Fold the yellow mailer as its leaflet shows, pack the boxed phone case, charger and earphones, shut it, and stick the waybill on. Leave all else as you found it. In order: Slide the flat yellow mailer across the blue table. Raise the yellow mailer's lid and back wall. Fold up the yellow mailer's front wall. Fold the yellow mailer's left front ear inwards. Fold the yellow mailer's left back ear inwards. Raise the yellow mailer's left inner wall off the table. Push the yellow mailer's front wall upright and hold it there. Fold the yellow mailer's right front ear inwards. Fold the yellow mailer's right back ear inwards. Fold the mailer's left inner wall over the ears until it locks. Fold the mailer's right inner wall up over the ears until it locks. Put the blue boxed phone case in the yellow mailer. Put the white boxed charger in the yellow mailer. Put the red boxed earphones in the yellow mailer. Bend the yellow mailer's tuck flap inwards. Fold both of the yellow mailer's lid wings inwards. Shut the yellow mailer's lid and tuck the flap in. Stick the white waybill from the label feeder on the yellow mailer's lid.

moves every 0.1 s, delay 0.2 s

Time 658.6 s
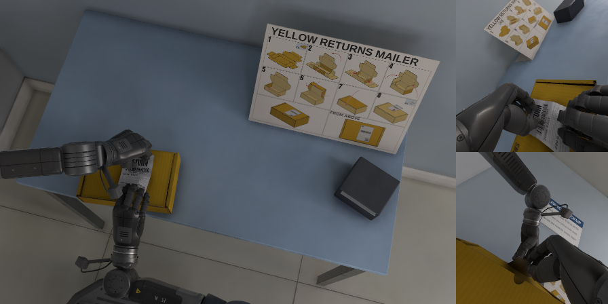C571 R446803324511538592505407537000t515543623i521553626m503554625r487547620l473550609e514798243 L449807344500600502421501439012t514468624i521441625m504439625r488439622l472437610e352758319

Rt500499500i501502500m500502500r500503500l500503500 Lt502499500
Rt500498500i500503500m500503500r500503500l500503500
Rt500495500i500507500m500506500r500508500l500505500
Rt500493500r500511501l500508500 Li500496501
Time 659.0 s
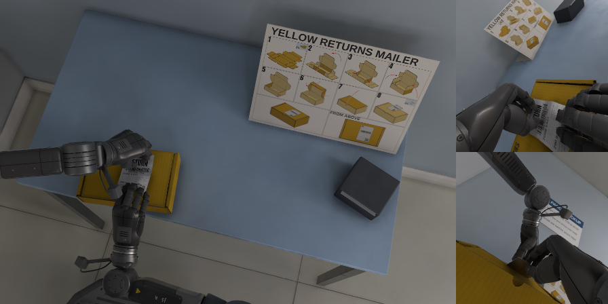C571 R446803324511538592505407537000t515540624i521554626m503555625r487548620l473551609e514798243 L449807344500600502421501439012t515467624i521441625m504439625r488439622l472437610e352758319

Rt500492500l500506500
Rt500494500r500506501l500507500 Li500495501
Rt500496500
hold
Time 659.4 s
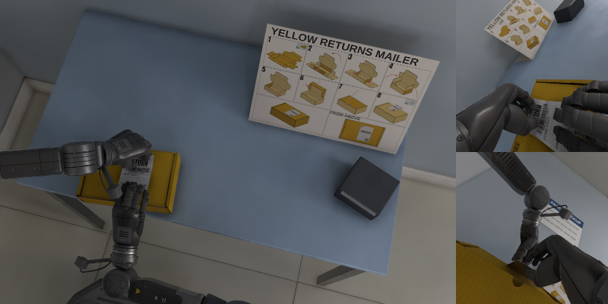C571 R446803324511538592505407537012t515533624i521560626m503560625r487558621l473559609e514798243 L449807344500600502421501439012t515467624i521440625m504439625r488439622l472437610e351758319

Lt502499501i500495502
R501500500t500501500
R502501500 Lt501497499i500499500
Rt500502500 Lt501493498i500503499m500502500
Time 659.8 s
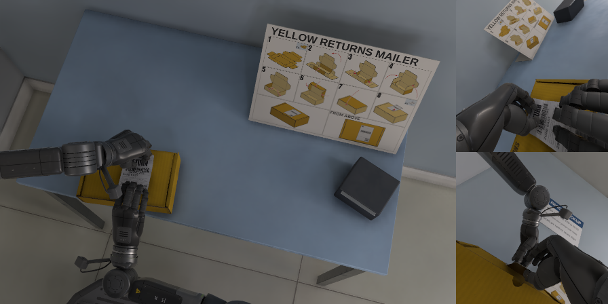C571 R446802324511538592505407537017t515529624i521561626m503561625r487561621l473563609e514798243 L449807344500600502421501439012t515467624i521440625m504439625r488439622l472437610e351758319

Rt500502500 Lt501495498i500502499
Rt499502500 Lt501496499i500502500m500501500
Lt501497499
Rt499502500 Lt501498500
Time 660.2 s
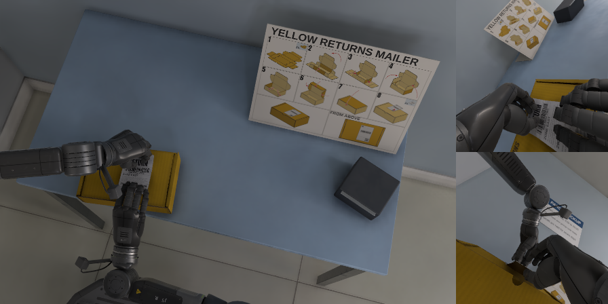C571 R446803324511538592505407537015t516531624i521561626m503561625r487561621l473563609e514798243 L449807344499600502421501439010t515466624i521441625m504441625r488439622l472437610e351758319

R501499500 Li500499500
R500499499 Lt501498500m500499500
R500499498t498500500 Lt501499500
R500499497
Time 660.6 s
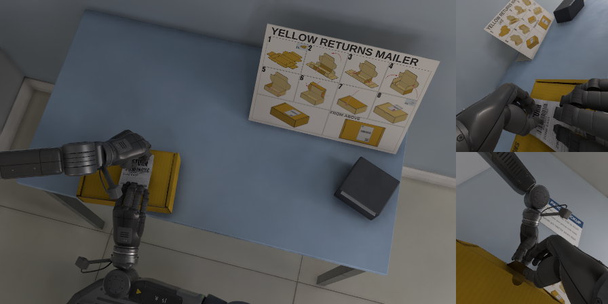C571 R447803324511538592505407537013t516533624i521561626m503561625r487561621l473563609e514798243 L449807344500600502421501439010t514466624i521442625m504441625r488439622l472437610e352758319

R500499496t498501500 Lt501498500
R500499496t499501500 Lt501496499i500500501
R500499498 Li500501500m500501500
R500500499t501500500
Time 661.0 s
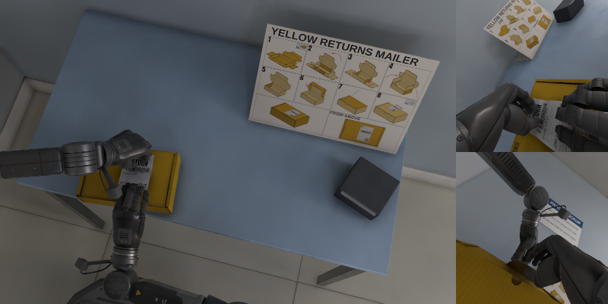C571 R446803323511538592505407537013t514533624i521561626m503561625r487561621l473563609e514798242 L449807344499600502421501439010t515466624i521441624m504440625r488439622l472437610e352758319

R500500498
R500499498 Lt501498500i500499500
R500499498500499500500 Lm500499500
R500499498
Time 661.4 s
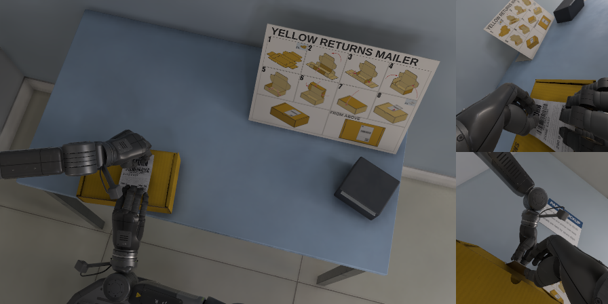C571 R446803322511538592505407537013t515533625i521561626m503561625r487561621l473563609e514799242 L449807344500600502421501439008t515465623i521443624m504441625r488439622l472437610e352758319

R500499497
R500499497
R500499497
R499499495
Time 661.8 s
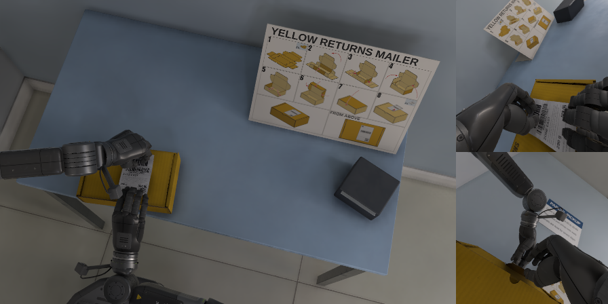C571 R446802320510538592505407537013t515533625i521561626m503561625r487561621l473563609e515799241 L449807344499600502421501439007t515463623i521442624m504441624r488439622l472437610e352758319

R499499491
R499499491
R500500495
hold
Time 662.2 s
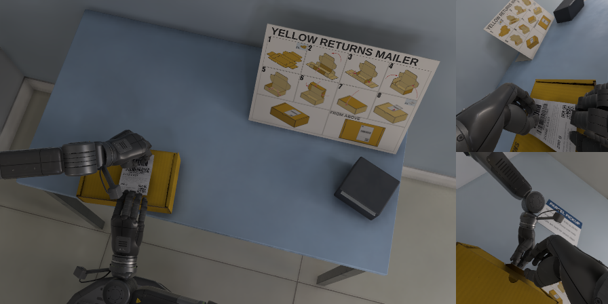C571 R446802318510538592505407537013t515533625i521561626m503561625r487561621l473563609e515799240 L449807344500600502421501439007t515463623i521442624m504440624r488439622l472437610e352758319

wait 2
R500499501
R500499499
R498499484e501501495
R499499469e504502487 L498507499
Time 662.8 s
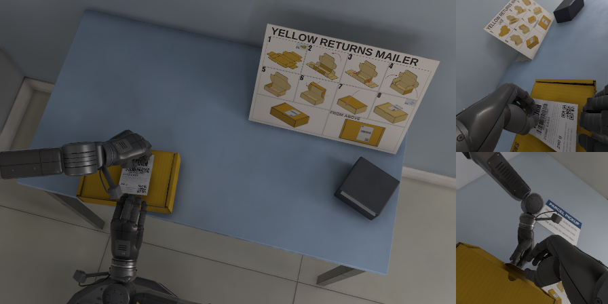C571 R446802316510538592505407537013t515533625i521561626m503561625r487561621l473563609e515799239 L449807344500600502421501439007t515463623i521442624m504440624r488439622l472437610e352758319

R516498473494499500500e521490482 L498502499
R537497488488497501500e541472481 L498496497
R549496500486495501500e551457481 L497494483
R551497504485495500500e549450480 L496496469t500504501i500498501m500499501
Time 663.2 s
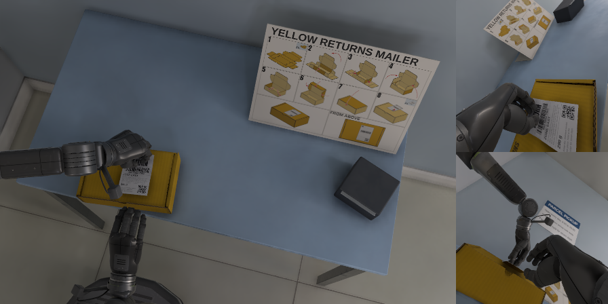C571 R448802307510541591505409540013t515533625i521561626m503561625r487561621l473563609e519798234 L449807344499600502421501439007t515463623i521441624m504440624r488439622l472437610e352758319

R549497506485496500500e543447480 L496504474
R531497505490497500500 L498506489
R511498502
hold
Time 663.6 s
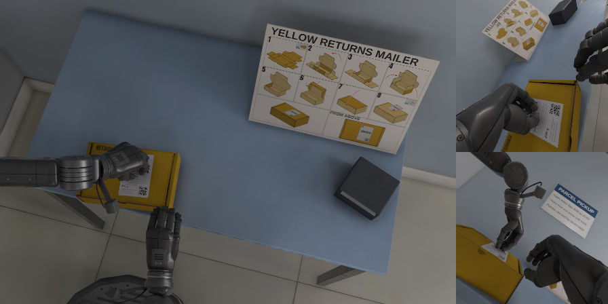C571 R466801307504557582502418557013t515533625i521561626m503561625r487561621l473563609e539778226 L448806336499600502421500439010t515465624i521440625m504440625r488439622l472437610e349758318

R499499500500500500500 L499499500500500500500
L499499500
hold
hold
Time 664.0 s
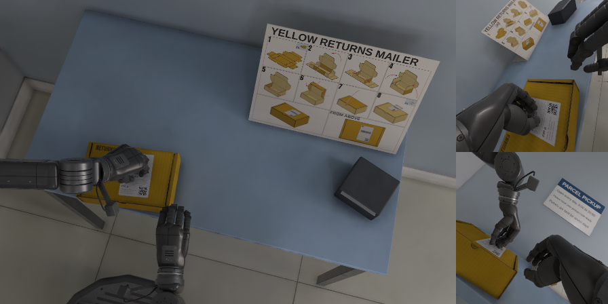C571 R472801308502562578501422562013t515533625i521561626m503561625r487561621l473563609e542774224 L448807335499600502421501439012t515467624i521440625m504439625r488439622l472437610e349759318

hold
R500500500 L499500500
R508499503497500499500 L499504501499500499500
R519498506494499499500 L499508502497499499500
R532498512490497499500
R542499518487496500500
